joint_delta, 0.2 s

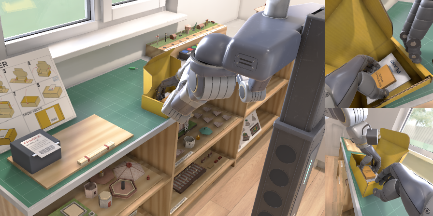R joints 47 32 -9 66 69 -106 -69, 463 -316 832, 0 50 -87, 62 68 39, 15, tips 15 32 124, 21 62 125, 4 62 125, -12 63 122, -27 65 109. L joints -38 49 -36 50 -8 -79 70, 495 -196 787, 0 0 -100, -100 -5 0, 66, tips 15 -6 125, 21 -87 126, 4 -88 126, -13 -88 121, -28 -89 109. Torso joints 547. Base. Camera -336 979 1572, 52 -69 -50, -78 -62 6

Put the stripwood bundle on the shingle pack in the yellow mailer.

R499497496496488507497497t500500500i500493498m500500499r500500500l500500500 L500501500497501501499501t500500500i500500500m500500500r500500500l500500500 B500500500
